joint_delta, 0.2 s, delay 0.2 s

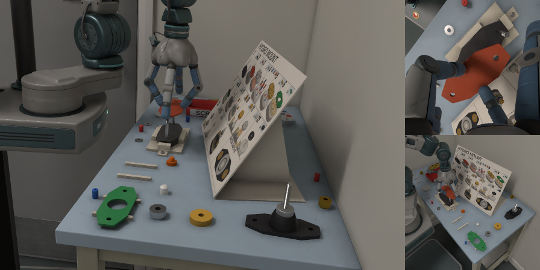R joints -53 86 -12 137 1 55 -26, 357 3 122, -1 -1 -100, 99 -13 0, 38, tips 0 -28 156, 107 0 152, 0 28 156, -98 0 156. Torso joints 592. Base. Camera 377 -987 430, 6 93 -37, 100 -3 7

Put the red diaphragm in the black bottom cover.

R485479501498492500541485t500512495i502500498m500480491r499500500 B500500500
